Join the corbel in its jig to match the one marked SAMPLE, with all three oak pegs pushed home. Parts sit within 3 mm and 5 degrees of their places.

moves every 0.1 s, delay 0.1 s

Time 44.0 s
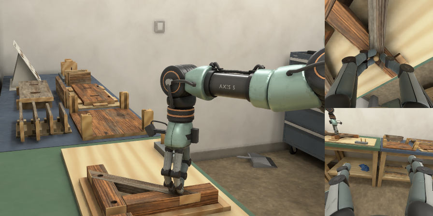C514 R621573638408516463461486591126t500425646i512574647m488574647e706519602 L513590450499600496543504590015t500515646i512484647m488482647e577523405

L501483499m500501500
L501477501501500501500
L498475509502500506500
L495476519503501512500
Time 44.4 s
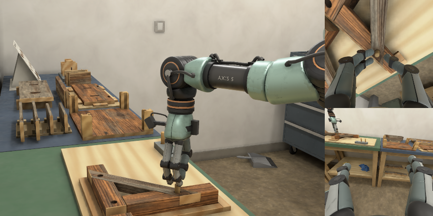C514 R621573638408516463461486591126t500425646i512574647m488574647e706519602 L513585450498600496543504590022t500520646i512481647m488481647e576519402

L493479529504501516500
L492483536505501518500
L492486542507500518500
L492488544508500516500
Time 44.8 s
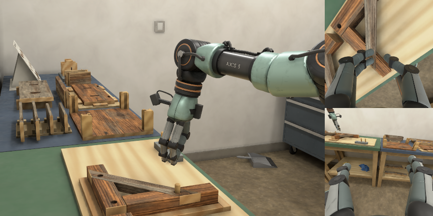C514 R621573638408516463461486591126t500425646i512574647m488574647e706519602 L510576461478598501543508590022t500520646i512481647m488481647e578521403

L492490548509501514500
L493493551508501511500
L494496552507500507500
L495497553506500503500
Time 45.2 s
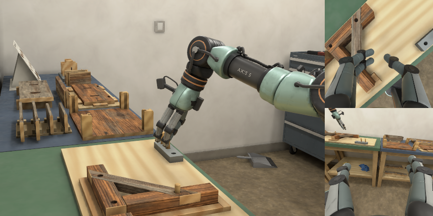C514 R621573638408516463461486591126t500425646i512574647m488574647e706519602 L506572484459590514542505591022t500520646i512481647m488481647e588539427

L495499554505500500500
L497501553504501496500
L498504552501501493500
L500505550499500490500
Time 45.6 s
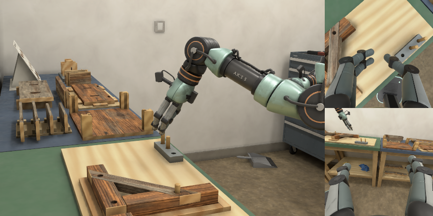C514 R621573638408516463461486591126t500425646i512574647m488574647e706519602 L504572504460589519542500591022t500520646i512481647m488481647e589544449

L501507548497500487500
L502509546495500484500
L504511542493500483500
L506512536491500483500
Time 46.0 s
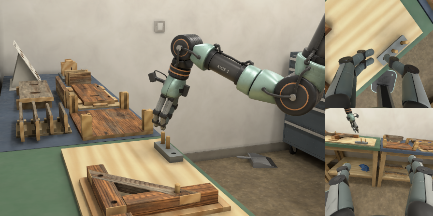C514 R621573638408516463461486591126t500425646i512574647m488574647e706518602 L504575524476596515542496591022t500520646i512481647m488481647e583541474

L509514529490500485500
L509516522491500488500
L507520511495500493500
L503522503
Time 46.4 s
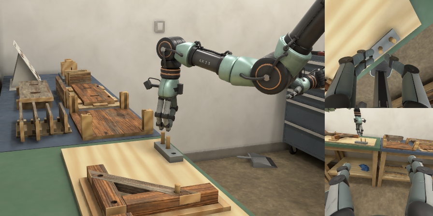C514 R621573638408516463461486591126t500425646i512574647m488574647e707518602 L508582537498600501541500591022t500520646i512481647m488481647e574531490

L501519498
L500513498
L500507498
hold
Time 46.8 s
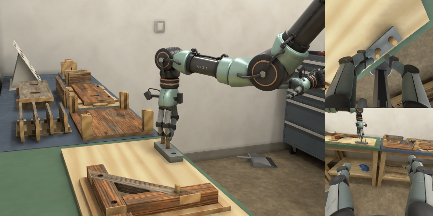C514 R621573638408516463461486591126t500425646i512574647m488574647e707518602 L509590538500600500541500591022t500520646i512481647m488481647e573530490

hold
hold
L500500499500501500500t500494500i500505500m500505500
L500502499i500506500
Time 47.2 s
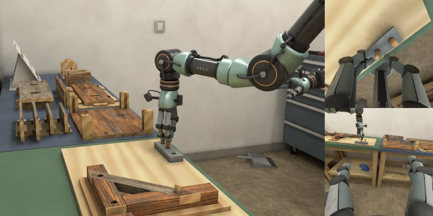C514 R621573638408516463461486591126t500425646i512574647m488574647e707518602 L509590538500600500541500591022t500520646i512481647m488481647e573530490

Lt500494500i500506500m500506500
Lt500493500i500506500m500506500
Lt500494500i500506500m500506500
Lt500494500i500506500m500506500
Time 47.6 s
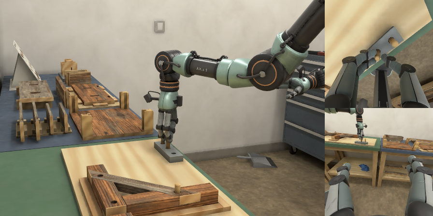C514 R621573638408516463461486591126t500425646i512574647m488574647e707518602 L509591538500600500542500591008t500513646i512488647m488488647e572530490

Lt500498499i500502499m500502499
Lt500495497i500503498m500504498
Lt500494497
Li500503499m500505498
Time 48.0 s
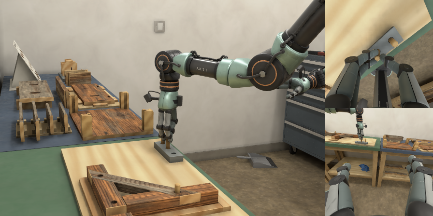C514 R621573638408516463461486591126t500425646i512574647m488574647e707518602 L509591538500600500542500591002t500510646i512491647m488490647e572530490

L500496499
L500491499
L500485499
L501481498
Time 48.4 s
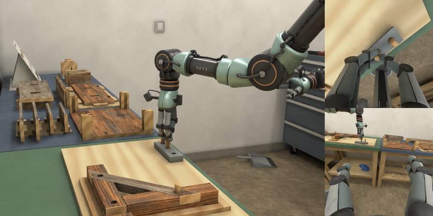C514 R621573638408516463461486591126t500425646i512574647m488574647e707518602 L508590538500600500542500591001t500509646i512491647m488490647e572530490

L501477498
L500475497
L494475492503500505500
L487478484507500511500
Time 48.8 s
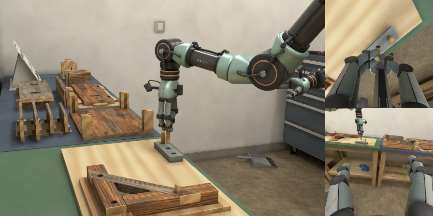C514 R621573638408516463461486591126t500425646i512574647m488574647e707518602 L509581538499600500542500591001t500509646i512491647m488490647e573530491

L481483475509500515500
L477486469509500516500
L473489463507500516500
L472491460506501515500
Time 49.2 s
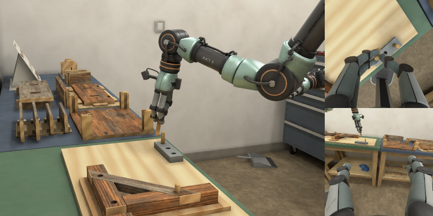C514 R621573638408516463461486591126t500425646i512574647m488574647e707518602 L499573528478597512542498591001t500509646i512491647m488490647e577538477

L470493457504500513500
L469494455502500510500
L469496453500500506500
L469498451498500502500
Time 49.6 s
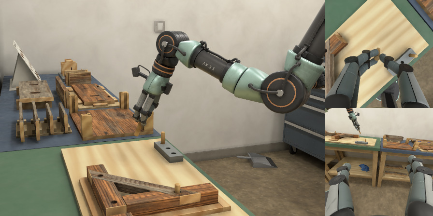C514 R621573638408516463461486591126t500425646i512574647m488574647e706518602 L488570514464592517543500590001t500509646i512491647m488490647e574540463

L470500451496499498500
L470500452495499494500
L473501453494499490500
L476503455493500487500
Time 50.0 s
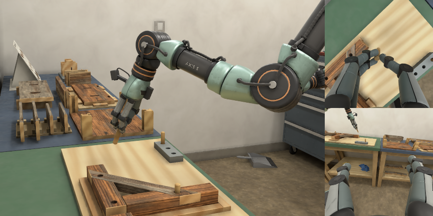C514 R621573638408516463461486591126t500425646i512574647m488574647e706518602 L475570494465593513542504591001t500509646i512491647m488490647e563534448

L481505459494500484500
L484506463494499483500
L489508468495499483500
L494509477496499485500
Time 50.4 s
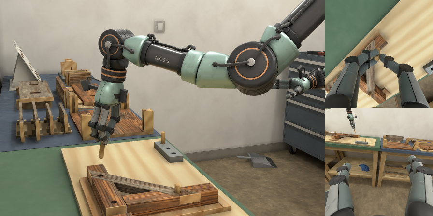C514 R621573638408516463461486591126t500425646i512574647m488574647e706518602 L466573475489599503542502591001t500509646i512491647m488490647e546520448

L498510486498500491500
L501510495
hold
L502502500
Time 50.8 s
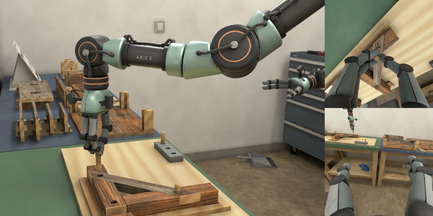C514 R621573638408516463461486591126t500425646i512574647m488574647e706518602 L465577470501600501542499591001t500509646i512491647m488490647e542516451

hold
hold
L500499499
hold
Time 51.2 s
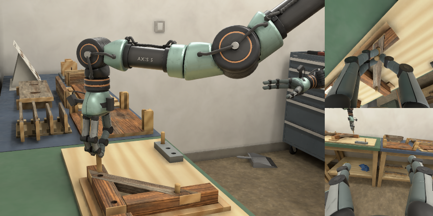C514 R621573638408516463461486591126t500425646i512574647m488574647e707518602 L465578470500600500542500591001t500509646i512491647m488490647e543517451

L501500499499500500500
L502502499498500501500
L503504500497500501500
L503505499
L502505499
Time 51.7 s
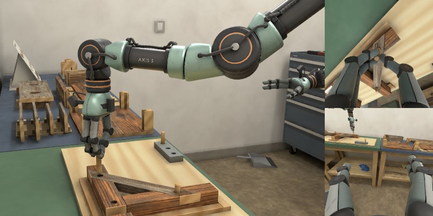C514 R621573638408516463461486591126t500425646i512574647m488574647e706518602 L466579471499600498542502591001t500509646i512491647m488490647e543517452

L501505499
L500505499
L501505499
L501505500
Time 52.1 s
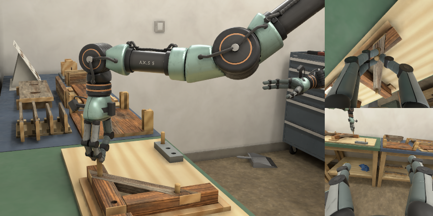C514 R621573638408516463461486591126t500425646i512574647m488574647e706518602 L466582470499600497542503591001t500509646i512491647m488490647e543517452

L501506500
L501505500
L501505499
L501505499
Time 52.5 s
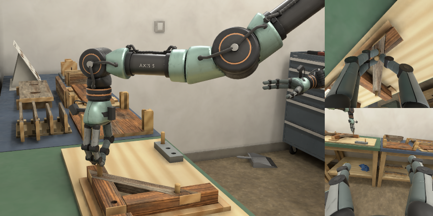C514 R621573638408516463461486591126t500425646i512574647m488574647e706518602 L466584471499600497542503591001t500509646i512491647m488490647e543517453

L501505499
L501505499
L501505499
L501505499
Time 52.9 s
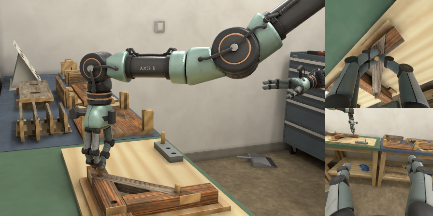C514 R621573638408516463461486591126t500425646i512574647m488574647e706518602 L466587471499600497542503591001t500509646i512491647m488490647e543517454

L501505499
L501505499m500506497
L501505499
L501505499
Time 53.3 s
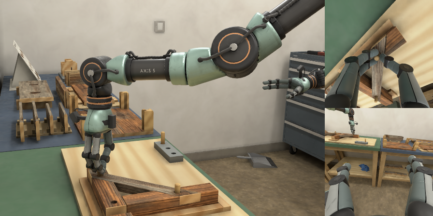C514 R621573638408516463461486591126t500425646i512574647m488574647e706518602 L466589471499600497542503591001t500509646i512491647m488490647e543517455

L501504499
L501502499
hold
hold
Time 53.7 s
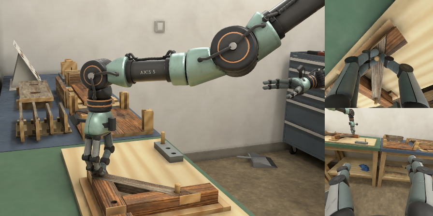C514 R621573638408516463461486591126t500425646i512574647m488574647e706518602 L466591471499600497542503591001t500509646i512491647m488491646e543517455

Lt500497499i500502499m500503499
L501501499500501500500t500499500i500501500m500501500
Lt500501500i500499500m500499500
Lt500502500i500497500m500497500
Lt500504500i500496500m500496500
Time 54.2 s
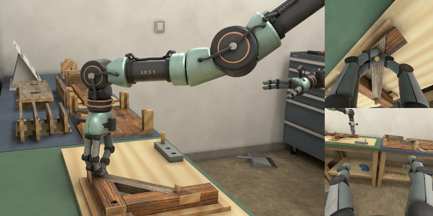C514 R621573638408516463461486591126t500425646i512574647m488574647e706518602 L466591471499600497543503590003t500510646i512491647m488490646e543517455

Lt500507500i500494500m500494500
L501497499t500511500i500491500m500490500
L502492499t500511500i500494500m500493500
L501483499t500506500m500497500
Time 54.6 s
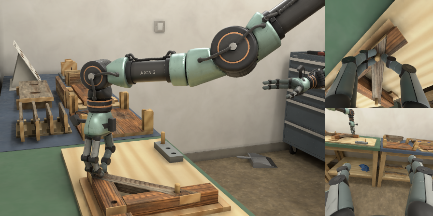C514 R621573638408516463461486591126t500425646i512574647m488574647e706518602 L466590471499600497543503590018t500518646i512484647m488482646e543517455

L501476501t500501500
L499474509502501505500t500498500
L500477519504501511500
L503480531505501515500
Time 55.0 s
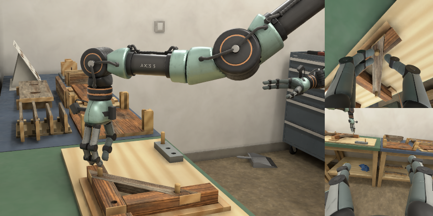C514 R621573638408516463461486591126t500425646i512574647m488574647e707518602 L465581473494600499544504590022t500520645i512482647m488481646e547521451

L506483539506500517500
L510486546508500516500
L513489552509501515500
L517491554508501513500
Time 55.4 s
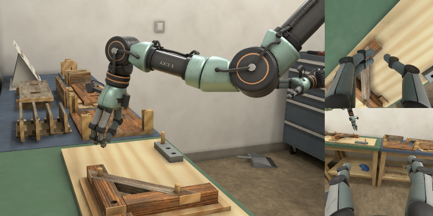C514 R621573638408516463461486591126t500425646i512574647m488574647e706518602 L467575488474596506543506590021t500520645i512482647m488481646e554528451

L520494552508500511500
L522496551507500507500
L525498550506501504500
L526500547504501500500
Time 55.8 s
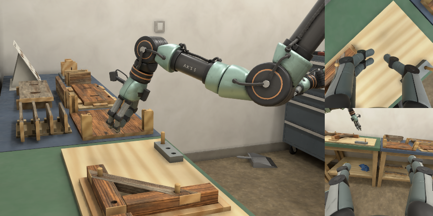C514 R621573638408516463461486591126t500425646i512574647m488574647e706518602 L475573510460590517543502590021t500520645i512482647m488481646e566536461

L527503545503500497500
L527504543500500493500
L528506541498500490500
L527507537496500487500
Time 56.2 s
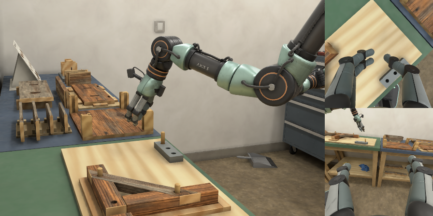C514 R621573638408516463461486591126t500425646i512574647m488574647e706518602 L487574532465592519543497590021t500520645i512482647m488481646e574535480

L527509532494500485500
L526510529492500484500
L524512524491500484500
L521514519490500484500
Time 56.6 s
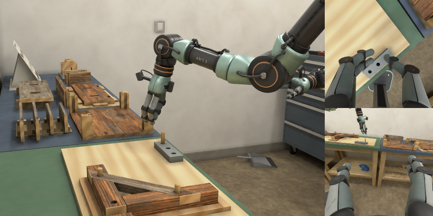C514 R621573638408516463461486591126t500425646i512574647m488574647e706518602 L497578544482598512542497590021t500520645i512482647m488481646e572530490

L517516513491499486500
L510519506495499492500
L504521500
L501518497
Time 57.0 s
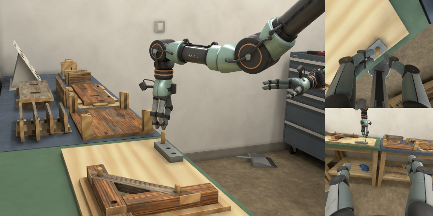C514 R621573638408516463461486591126t500425646i512574647m488574647e707518602 L504585550500600500541500591021t500520645i512482647m488481646e565520498

L501512498
L501506499
hold
hold
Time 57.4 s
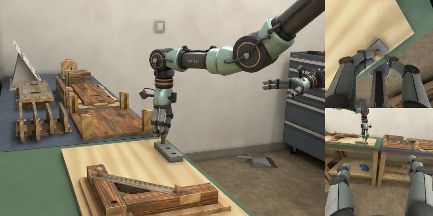C514 R621573638408516463461486591126t500425646i512574647m488574647e707518602 L505591550500600500541500591021t500520645i512482647m488481646e564520498

L500499498
Lt500496500i500504500m500503501
L500499497500501500500t500495500i500505500m500504501
L500499498t500495500i500505500m500504500
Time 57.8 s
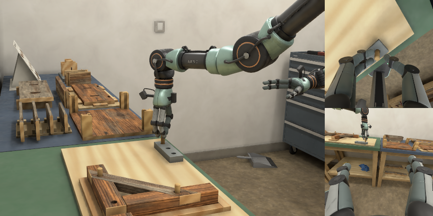C514 R621573638408516463461486591126t500425646i512574647m488574647e707518602 L504591550500600500541500591020t500519645i512482647m488481646e564520498

Lt500495500i500505500m500506500
Lt500495500i500505500m500506500
Lt500495500i500505500m500505500
Lt500495500i500505500m500506500
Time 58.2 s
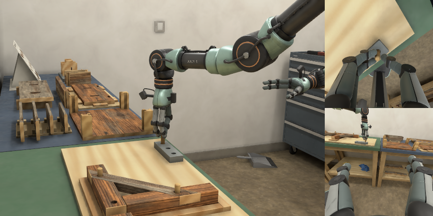C514 R621573638408516463461486591126t500425646i512574647m488574647e707518602 L504591550500600500542500591006t500512645i512489647m488488647e564520498

Lt500501500i500506500m500501500
Lt500498499i500501499m500502499
Lt500495497i500502498m500505497
Lt500494498i500500499m500504498
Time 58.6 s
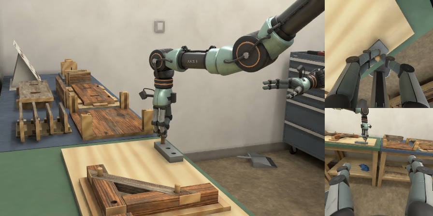C514 R621573638408516463461486591126t500425646i512574647m488574647e707518602 L504591550500600500542500591003t500512646i512493647m488490647e564520498

L501496498t500496499m500503499
L501491498i500501500
L501485499i500502499
L500480499
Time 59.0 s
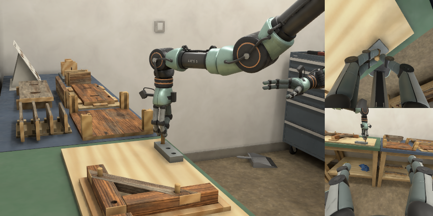C514 R621573638408516463461486591126t500425646i512574647m488574647e707518602 L504590549500600500542500591002t500510645i512491647m488490647e565520498

L500477499
L499474497
L493475491503500504500
L486476484507500510500
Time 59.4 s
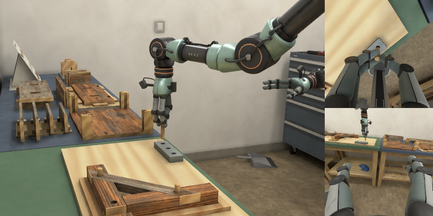C514 R621573638408516463461486591126t500425646i512574647m488574647e707518602 L504581550500600500542500591002t500510646i512492646m488490647e566521498

L480478475510500513500t500496498m500504498
L476478468511500515500
L472481462509500515500m500505498
L471483458508500514500
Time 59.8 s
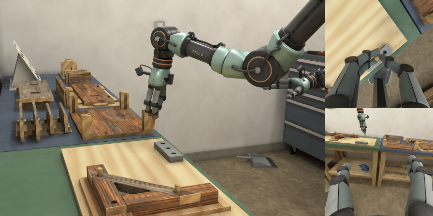C514 R621573638408516463461486591126t500425646i512574647m488574647e707518602 L496572541484598512542496590002t500510645i512492646m488490647e570530489

L470484454506500512500
L471486452504500510500
L472488449502500508500
L474490447500499506500
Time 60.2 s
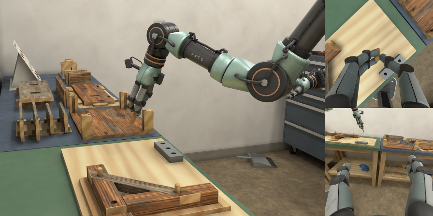C514 R621573638408516463461486591126t500425646i512574647m488574647e706518602 L484565524467592521543495590002t500510645i512492646m488490647e568535472

L478492446498499504500
L481494446496499502500
L484497444494499500500
L487500443494499498500
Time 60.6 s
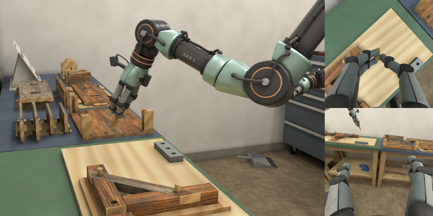C514 R621573638408516463461486591126t500425646i512574647m488574647e706518602 L474562502461590519543500590002t500510645i512492646m488490647e562534452

L491503443494499496500
L495505443494499495500
L500507443494499493500
L504509441494499491500
